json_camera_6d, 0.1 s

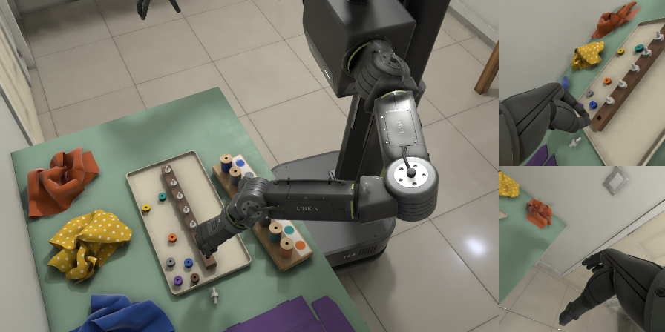R -248 -429 1360, 0 61 79, -96 23 -17, 81, tips 13 -10 103, 18 89 104, 3 90 105, -11 90 102, -24 88 86. L -84 179 1101, 0 62 79, 98 -15 12, 0, tips 12 -33 104, 14 -43 105, 6 -36 59, -8 -34 53, -18 -33 48. Base. Camera 1065, 0 -61 -79
{"right": {"position": [-0.248, -0.429, 1.360], "rotation": [0.288, 0.759, -0.583, -0.958, 0.229, -0.175], "gripper": 0.081, "thumb": [0.013, -0.010, 0.103], "index": [0.018, 0.089, 0.104], "middle": [0.003, 0.090, 0.105], "ring": [-0.011, 0.090, 0.102], "little": [-0.024, 0.088, 0.086]}, "left": {"position": [-0.084, 0.179, 1.101], "rotation": [-0.193, -0.772, 0.605, 0.981, -0.150, 0.121], "gripper": 0.000, "thumb": [0.012, -0.033, 0.104], "index": [0.014, -0.043, 0.105], "middle": [0.006, -0.036, 0.059], "ring": [-0.008, -0.034, 0.053], "little": [-0.018, -0.033, 0.048]}, "base": [0.000, 0.000, 0.000]}

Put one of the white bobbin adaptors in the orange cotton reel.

{"right": {"position": [-0.248, -0.429, 1.360], "rotation": [0.288, 0.759, -0.583, -0.958, 0.228, -0.176], "gripper": 0.081, "thumb": [0.013, -0.010, 0.103], "index": [0.018, 0.089, 0.104], "middle": [0.003, 0.090, 0.105], "ring": [-0.011, 0.090, 0.102], "little": [-0.024, 0.088, 0.086]}, "left": {"position": [-0.084, 0.187, 1.092], "rotation": [-0.187, -0.695, 0.694, 0.982, -0.147, 0.117], "gripper": 0.016, "thumb": [0.012, -0.017, 0.104], "index": [0.012, -0.062, 0.106], "middle": [0.006, -0.036, 0.061], "ring": [-0.008, -0.034, 0.055], "little": [-0.018, -0.033, 0.049]}, "base": [0.000, 0.000, 0.000]}
